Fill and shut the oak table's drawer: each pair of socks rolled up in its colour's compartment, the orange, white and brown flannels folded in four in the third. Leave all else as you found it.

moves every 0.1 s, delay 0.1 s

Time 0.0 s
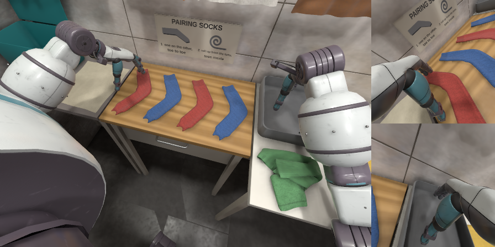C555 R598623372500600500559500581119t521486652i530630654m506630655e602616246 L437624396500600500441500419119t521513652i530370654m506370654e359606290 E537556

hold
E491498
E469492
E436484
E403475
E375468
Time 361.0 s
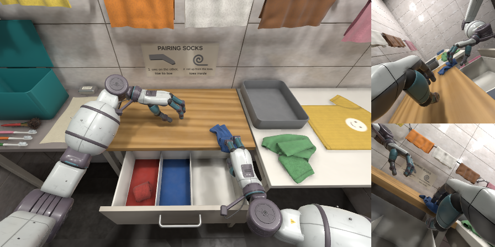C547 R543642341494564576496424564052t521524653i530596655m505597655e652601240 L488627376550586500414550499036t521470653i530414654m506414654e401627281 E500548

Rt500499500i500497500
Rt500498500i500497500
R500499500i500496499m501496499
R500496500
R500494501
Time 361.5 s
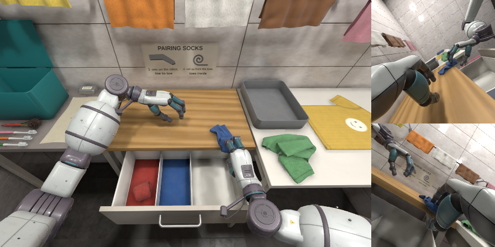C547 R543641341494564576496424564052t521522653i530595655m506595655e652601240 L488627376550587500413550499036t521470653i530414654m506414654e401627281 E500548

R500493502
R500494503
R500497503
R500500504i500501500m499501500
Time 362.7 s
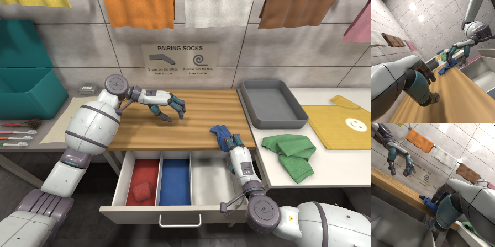C547 R543642343494565576496424564053t521522653i530595655m505595655e652601240 L488627376550587500413550499036t521470653i530414654m506414654e401627281 E500548

R500501495m501497500
R500501496i500497499m500497499
Rm500496499
R500501499i500496499m500496499
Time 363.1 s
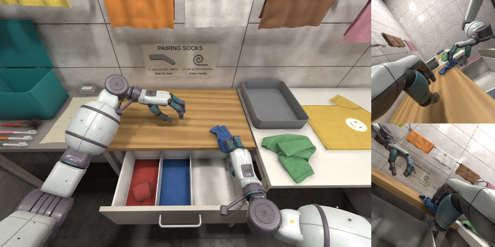C547 R543642341494564576496424564052t521523653i530595655m506595655e652601239 L488627376550586500414550499036t521470653i530414654m506414654e401627281 E500548

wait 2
Rm500497500
R500501500500500500500t500502500i500497500
R500500501t500504500i500498500m500499500
R500499501501500500500t500501500i500499500m500498500
R500498502t500502500i500496500m500496500e501498504
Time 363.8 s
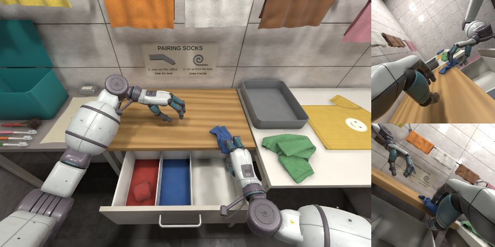C547 R543641341494564577496423564048t522525653i530593654m506593655e652601239 L488627376550587500413550499036t521470653i530414654m506414654e401627281 E500548

R500498502501500500500t500504500m500495500
R499498502t500504500i500496500m500495500
R499498502501500500500t500504500i500495500m500495500
R500498502t500503500
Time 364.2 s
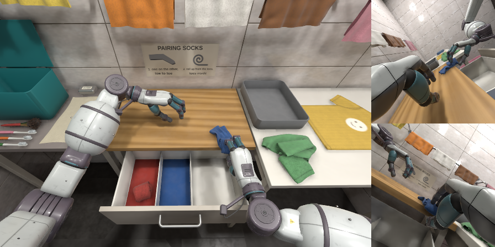C547 R542640342494562578496422562040t522529653i530589655m506588655e652601240 L488627376550587500413550499036t521470653i530414654m506414654e401627281 E500548

R500498501501500500500t500504500i500495500m500495500
R500498501t500501500i500499500m500499500
R500498501t500505499i500497499m500497499
R500497501t500502500i500497500m500496500
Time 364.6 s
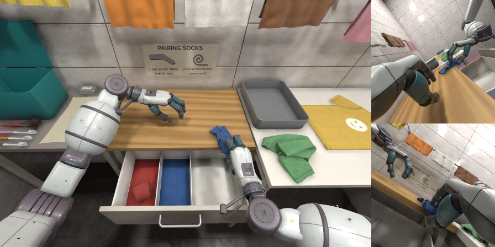C547 R543639343494562578496421562032t522533653i530585654m506585655e652601240 L488627376550587500413550499036t521470653i530414654m506414654e401627281 E500548

R500497501t500504500i500496500m500494500
R500497501t499503500
R500498501t499500500i500499500m500499499
Rt500505499i500496499m500497499
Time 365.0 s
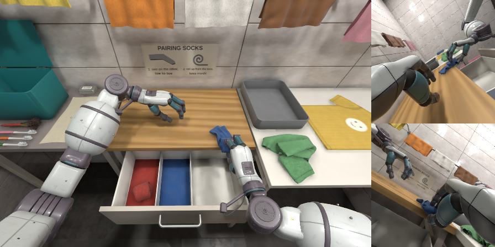C547 R543637343494562578496421562026t521535653i530582654m506581655e652601241 L488627376550587500413550499036t521470653i530414654m506414654e401627281 E500548

Rt501510497i500493498m500496498
Rt501514497i500491498m500494499
Rm500496499
Rm500497499
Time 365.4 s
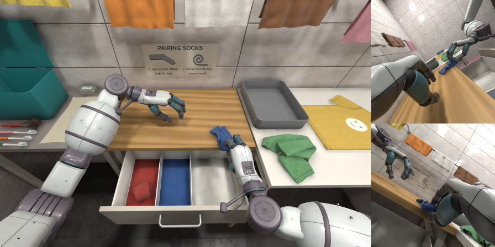C547 R543637343494562578496421562008t522547651i530575653m506577654e652601241 L488627376550587500413550499036t521470653i530414654m506414654e401627281 E500548

Ri500497499m500497499
Rt500500501i500498500m500497500
Rt500497501i500500501m500498500
R500499501
Rm500498500
R500498502
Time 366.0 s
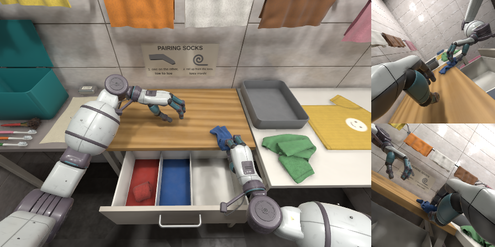C547 R543637343494562578496421562011t522543652i530575654m506575654e652600241 L488627376550587500413550499036t521470653i530414654m506414654e401627281 E500548

R500498502
hold
Rt500499501
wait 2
Rt500501500
hold
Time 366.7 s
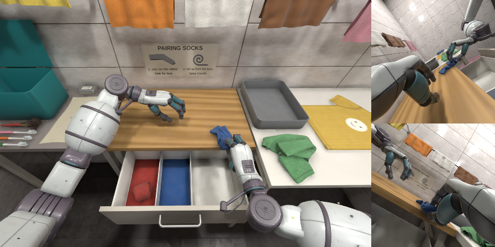C547 R543636344494562578496421562012t522542653i530575654m506575654e652600241 L488627376550587500413550499036t521470653i530414654m506414654e401627281 E500548

hold
R500499501497499500500i500499500m500498500
R500497502493499499500
R500494503490499499500
R500494503487498499500
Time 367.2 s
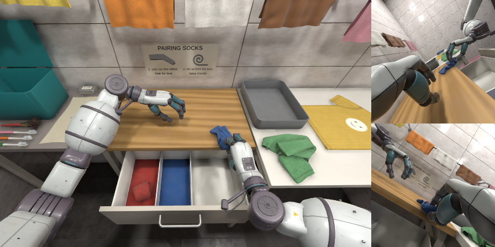C547 R542636344494568573494427568011t522543653i530575654m506574655e653598242 L488627376550587500413550499036t521470653i530414654m506414654e401627281 E500548

R500494503485498498500t500501500
R500493502485498498500
R500493502485498499500e505481516
R500493503485498499500t500502499i500499500
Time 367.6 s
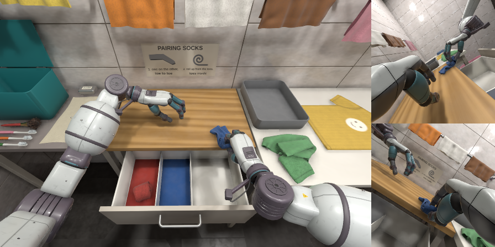C547 R543634344494582557491443582011t522543653i530574654m506573654e656591248 L488627376550587500413550499036t521470653i530414654m506414654e401627281 E500548

R499493504485498498500
R499494503485497498500
R500494504485497498500
R500494505485498498500
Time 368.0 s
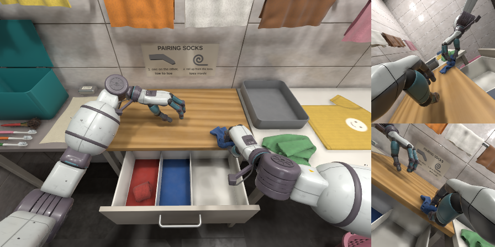C547 R542631345495593535486464592009t522544652i530574654m506573654e656585254 L488627376550587500413550499036t521470653i530414654m506414654e401627281 E500548

R499494505485498498500
R499495506485497498500
R499495506486497497500m500499500
R499495506486497497500e494489523
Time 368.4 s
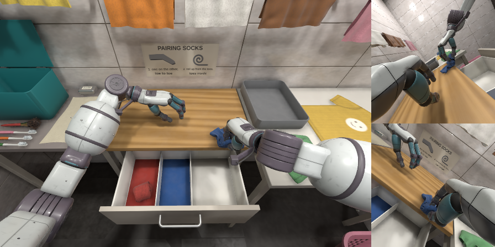C547 R542629347498599516481484597009t522544652i530574654m506573655e655582262 L488627376550587500413550499036t521470653i530414654m506414654e401627281 E500548

R499495506485497497500
R499495507485497497500
R498496506485496497500
R499496506486497497500
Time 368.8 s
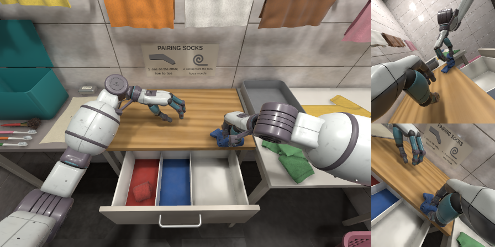C547 R542628348501600497477503597009t522544652i530574654m506573655e651578272 L488627376550587500413550499036t521470653i530414654m506414654e401627281 E500548

R499496507486497497500
R498497508486497496500
R497498508486496496500
R497499508486496496500
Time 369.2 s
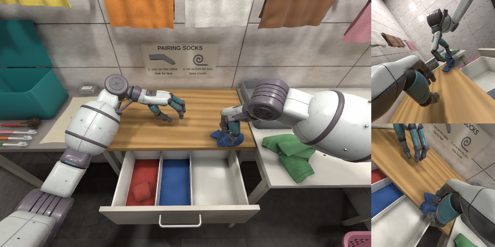C547 R541626350507597477473524593009t522544652i530574654m506573655e646577282 L488627376550587500413550499036t521470653i530414654m506414654e401627281 E500548

R498499509486497495500
R497499509486497495500
R497499508486496495500e480496526
R497499508487496495500e480495525
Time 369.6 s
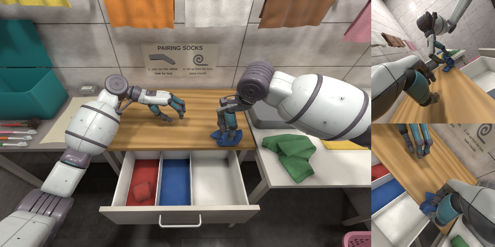C547 R540626353515590458470544585009t522544652i530574654m506573655e638577292 L488627376550587500413550499036t521470653i530414654m506414654e401627281 E500548

R497500509487496495500
R496501508487496495500
R496500509490497496500
R496500508493497497500
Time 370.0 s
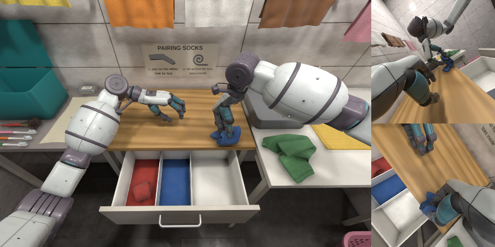C547 R539625355523580444470560574009t522544652i530574654m506573655e629576301 L488627376550587500413550499036t521470653i530414654m506414654e401627281 E500548

R497501508496496499500
R496502508499496500500
R496503508501497500500
R495503508502497500500
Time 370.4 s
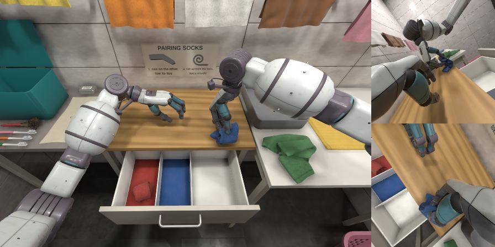C547 R538626359527578443466563570009t522544652i530574654m506573655e625576305 L488627376550587500413550499036t521470653i530414654m506414654e401627281 E500548

R496502507501497500500
R498501505501498501500
R499501503
hold
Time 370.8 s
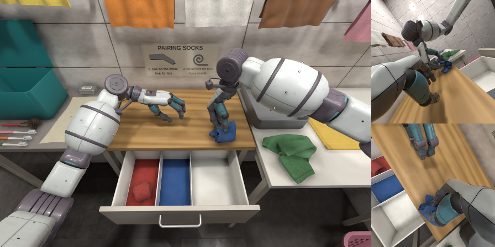C547 R537627361528579445464562570009t522544652i530574654m506573655e623576306 L488627376550587500413550499036t521470653i530414654m506414654e401627281 E500548

hold
hold
R500500501500499500500
R499500502500498500500
R498501503501498500500
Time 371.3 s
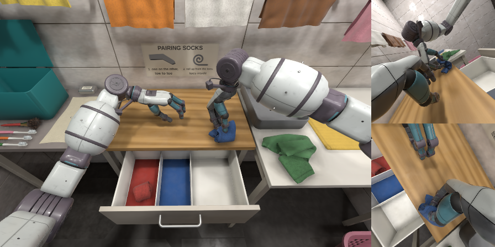C547 R536627362529579445463562569009t522544652i530574654m506573655e623576306 L488627376550587500413550499036t521470653i530414654m506414654e401627281 E500548

R497501505501497500500
R496501505501497500500
R496501505501497501500
R497501505503497502500
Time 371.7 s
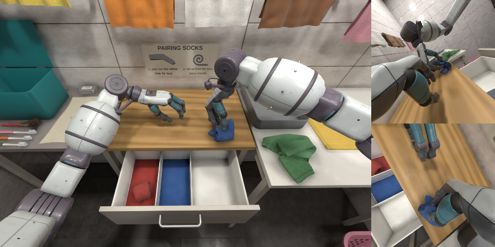C547 R535627364530580448460561569009t522544652i530574654m506573655e622577307 L488627376550587500413550499036t521470653i530414654m506414654e401627281 E500548

R498501505505498503500
R499501504507498504500
R499501504508498505500
R499501504508498506500
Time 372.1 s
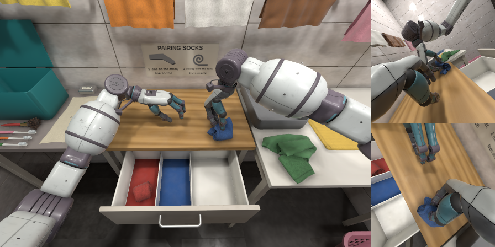C547 R534628366527586457454550573009t522544652i530574654m506573655e624577305 L488627376550586500414550499036t521470653i530414654m506414654e401627281 E500548

R500501504509499506500
R500501503509499506500
R500502502509499506500
R499502501509499506500e514501486
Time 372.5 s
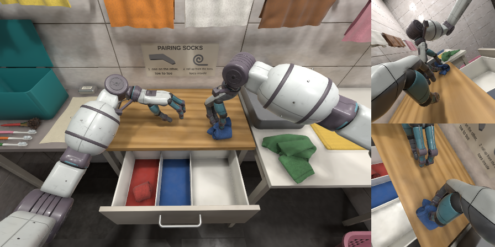C547 R534629368521592468449538577009t522544652i530574654m506573655e629579299 L488627376550586500414550499036t521470653i530414654m506414654e401627281 E500548

R499502501509499506500
R500502501509499506500
R500503500509499506500
R500501500507500505500
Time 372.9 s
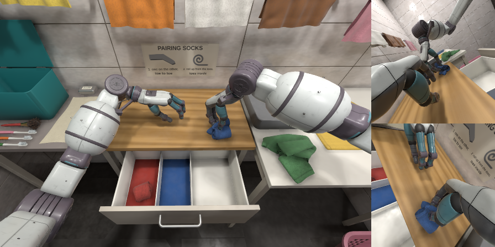C547 R533630369513597480446524581009t522544652i530574654m506573655e635580293 L488627376550586500414550499036t521470653i530414654m506414654e401627281 E500548

R499501500505500504500
R500501501503500502500
hold
hold
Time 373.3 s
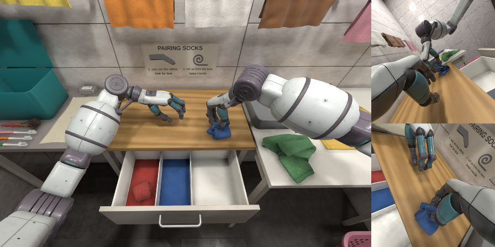C547 R533630370510598485445518581009t522544652i530574654m506573655e637581291 L488627376550586500414550499036t521470653i530414654m506414654e401627281 E500548

R499500500501500501500
R499500501503500502500t499498500i500501500m500501499
R499500502504500502500t499495501i500504501m500505500
R499500502503500502500t499493501i500505500m500507500
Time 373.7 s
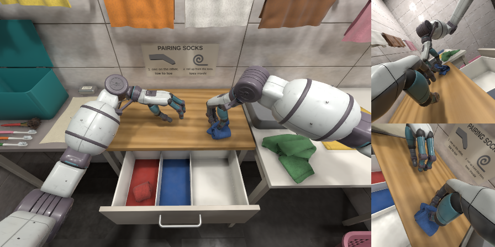C547 R532630370508599488444514582012t522542652i530575654m506574654e637582290 L488627376550586500414550499036t521470653i530414654m506414654e401627281 E500548

R499500502503500503500t500494501
R499500502503500502500t500495500
R500500501502500501500i500501500
Rt500497500
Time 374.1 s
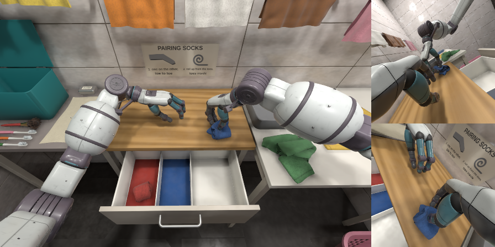C547 R532630371505600492444510582023t521536653i530579654m506579654e638582288 L488627376550586500414550499036t521470653i530414654m506414654e401627281 E500548

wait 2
Rt500501500
Rt501507499i500497500m500498500
Rt501512498i500494499m500496499
Rt501513497i500493498m500496499
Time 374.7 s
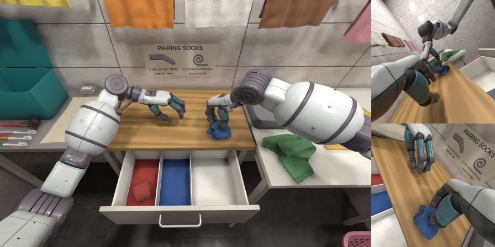C547 R532630371505600492444509582013t522542652i530575654m506577654e638582288 L488627376550587500413550499036t521470653i530414654m506414654e401627281 E500548

R500500500502500501500t500507498i500496499
R499499501505500504500t500498500i500502500m500501500
R499499501508500505500t499491502i500507502m500505501
R500498501509500506500t499486503i500510502m500508501
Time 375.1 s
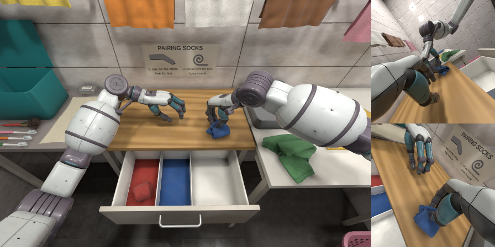C547 R532629372501600498444502583014t522543651i530576654m506578654e640583285 L488627376550586500414550499036t521470653i530414654m506414654e401627281 E500548

R500499500508500506500t499490502i500506501m500504501
R499498501508500506500t500489501i500506500m500505500
R499499502509500506500t500495501i500501500m500501500
R499499502509500506500t500493500i500504500m500504500
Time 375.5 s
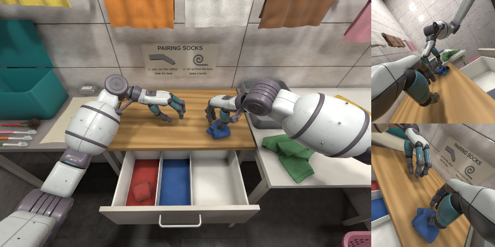C547 R531629373492599512444485582033t521530654i530584655m506584655e644585279 L488627376550586500414550499036t521470653i530414654m506414654e401627281 E500548

R499499501508500506500t500497500i500501500m500501500
R499498502508500506500t500494500i500505500m500505500
R499498502508500505500t500497500i500502500m500502500
R499499501508500505500t500494500i500504500m500505500
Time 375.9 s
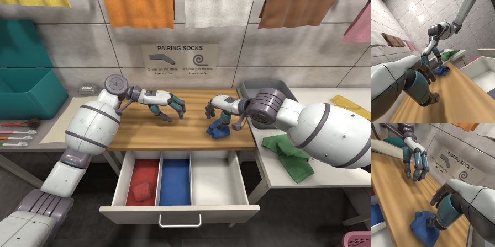C547 R530628374485596522446473580042t521526654i530588655m506588655e646587273 L488627376550586500414550499036t521470653i530414654m506414654e401627281 E500548

R499499501507500505500t500493499i500506500m500506500e505503489
Rt500493499i500505500m500505500
hold
hold
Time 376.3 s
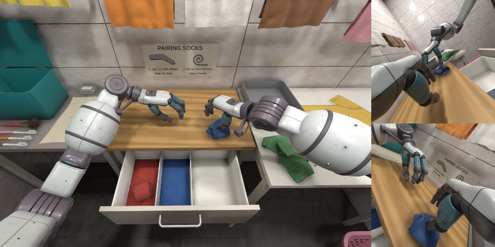C547 R530627374481594528447466578053t521519653i530593655m506593655e647588271 L488627376550587500414550499036t521470653i530414654m506414654e401627281 E500548

Rt500499500
R500500500t500500501
Rt500501501
Rt500502501
hold
R501500500t500499500i500503500m500503500
R501498500498501498500t500498500
R502495499497502497500t500497500
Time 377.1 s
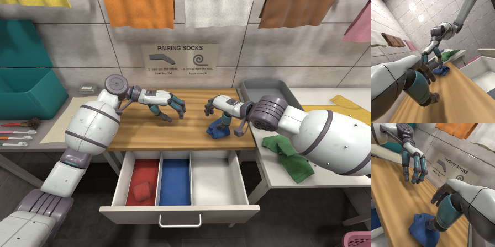C547 R530627374481594527447467578053t521521653i530594655m505595655e647588271 L488627376550587500413550499036t521470653i530414654m506414654e401627281 E500548

R500493500496502498500t500495500i500503500m500503500
R499493502496502498500t500496500i500502500m500502500
R499493502496503497500t500494500i500504500m500504500
R500494501496503497500t500499500i500502500m500502500
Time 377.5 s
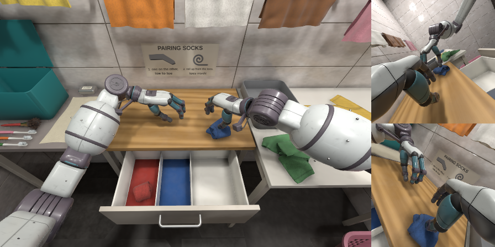C547 R530624374485596522449473582060t521517653i530597655m505598655e646586275 L488627376550587500413550499036t521470653i530414654m506414654e401627281 E500548

R502496498496502497500t500497500i500505500m500504500
R504499495495502497500t500499500i500502500m500502500
R505500494495502497500t500496500i500505500m500505500
R505500494495503497500t500499500i500502500m500502500
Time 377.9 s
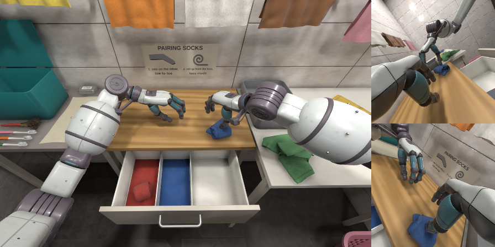C547 R532623372491598516451482585068t521513653i530602655m505602655e645585277 L488627376550587500413550499036t521470653i530414654m506414654e401627281 E500548

R504501494495503497500t500496500i500505500m500504500
R504501494495502498500t500498500i500502500m500502500
R504501494495502498500t500495500i500505500m500505500
R505502495496502497500t500498500i500501500m500502500
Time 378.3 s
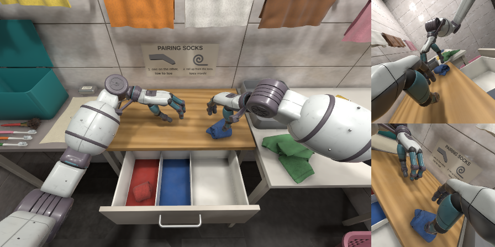C547 R534624370494599509454489588076t521510653i530606655m505606655e645584278 L488627376550587500413550499036t521470653i530414654m506414654e401627281 E500548

R503506496496502497500t500495500i500504500m500505500
R503509496495502498500t500497500i500502500m500502500
R502511496495503498500t500494500i500505500m501505500
R502509497496502498500i500504500
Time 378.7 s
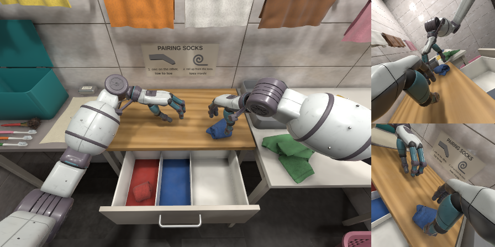C547 R535627367498600503457497590084t521505654i530610655m505610655e644584279 L488627376550587500413550499036t521470653i530414654m506414654e401627281 E500548

R501505499m500503500
hold
hold
hold
R500503500m500501500
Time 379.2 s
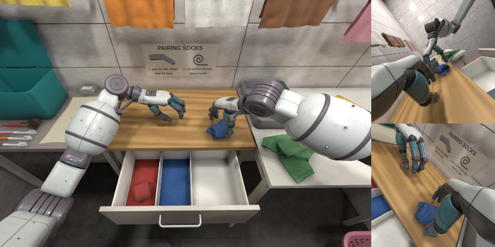C547 R536628367499600501457499590090t521503654i530613655m506613655e644585279 L488627376550587500413550499036t521470653i530414654m506414654e401627281 E500548

R500507499i500501500
R500509499
R501508500
R501509500
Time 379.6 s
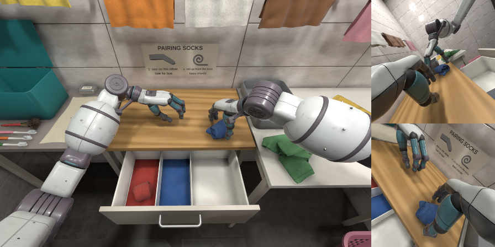C547 R536631367499600501457499590091t521502653i530614655m506614655e644586278 L488627376550587500413550499036t521470653i530414654m506414654e401627281 E500548

R500510500
R499510500
R500509500
R500506500
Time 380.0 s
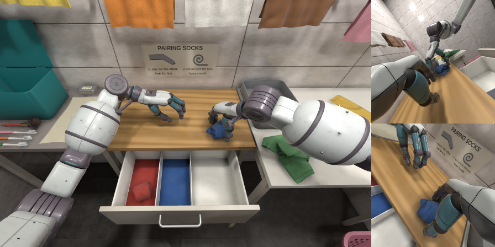C547 R536635367499600501457499590091t521502653i530614655m506614655e643587278 L488627376550587500413550499036t521470653i530414654m506414654e401627281 E500548

hold
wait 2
Rt500502500i500498500m500497500
Rt500506500i500494500m500493500
Rt500509500i500491500m500490500
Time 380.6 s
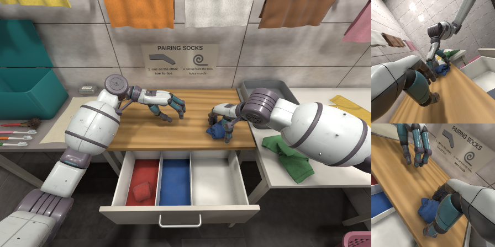C547 R536636367499600501457499590089t521503653i530613655m506612655e643588277 L488627376550587500413550499036t521470653i530414654m506414654e401627281 E500548

Rt500510500i500489500m500489500
Rt500510500i500489500m500489500
Rt500509500i500489500m500489500
Rt500509500i500489500m500494500
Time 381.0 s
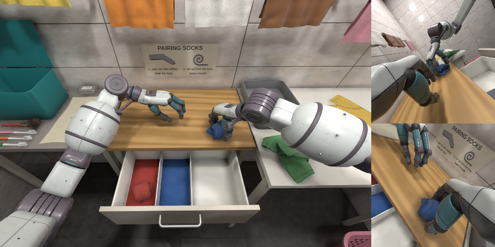C547 R536636367499600501457499590064t521515654i530599655m506599655e643588277 L488627376550587500413550499036t521470653i530414654m506414654e401627281 E500548

Rt500509500i500495500m500495500
Rt500498500m500499500
Rt501502499i500496499m500496499
Rt501502499i500495499m500495499
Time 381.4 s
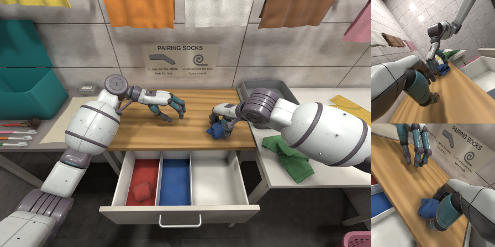C547 R536636367499600501457499590052t521521654i530592655m506593655e643588277 L488627376550587500413550499036t521470653i530414654m506414654e401627281 E500548

hold
R500499500t500503500i500497500
Rt500503500m500498500
Ri500498500
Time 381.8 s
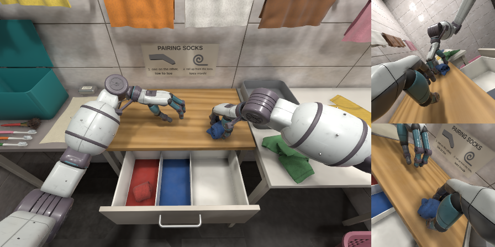C547 R536636367499600501457499590043t522524653i530587654m506588654e643588277 L488627376550587500413550499036t521470653i530414654m506414654e401627281 E500548

Rt500503500i500497500m500498500
Rt500502500m500498500
Rt500501500
R500499500m500498500
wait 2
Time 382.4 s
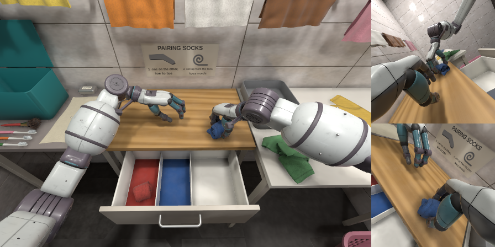C547 R536635367499600501457499590038t522526653i530584654m506585654e643587278 L488627376550587500413550499036t521470653i530414654m506414654e401627281 E500548

hold
hold
hold
hold
R500499500
Rt500499500
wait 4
